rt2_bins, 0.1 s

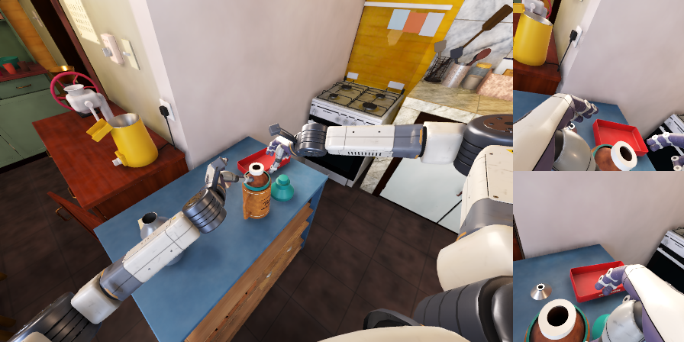R 619 -274 1013, 20 38 -90, 93 -37 5, 76, tips 15 1 124, 24 92 125, 7 93 125, -10 40 66, -21 39 60. L 581 -138 1047, 40 -82 -42, -90 -43 0, 96, tips 15 12 123, 21 -105 125, 4 -107 126, -13 -107 122, -27 -101 104. Base. Head -21 43. Camera 127 -30 1470, 68 -26 -68, -36 -93 0

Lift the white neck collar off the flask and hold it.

0 124 134 134 133 127 115 53 128 128 128 128 128 128 128 128 128 128 128 128 128 128 128 128 128 128 128 128 128 0 128 128 128 128 128 128 128 128 128 128 128 128 128 128 128 128 128 128 128 128
